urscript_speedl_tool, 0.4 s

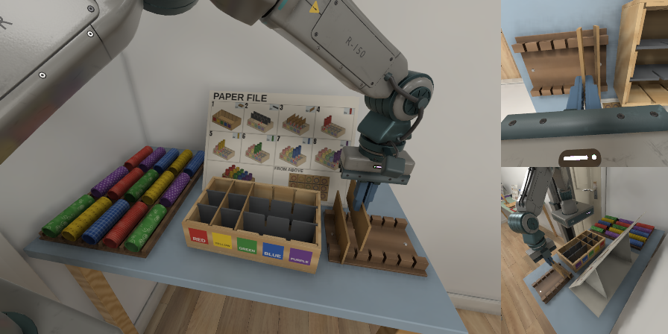R 225 317 354, 0 100 0, -98 0 19, 3. Camera 427, 0 54 84, 100 1 0

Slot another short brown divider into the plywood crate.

speedl(in_tool([0.009, 0.181, -0.135, 0.00, 0.01, 0.07]), a=5)
rq_move(255)
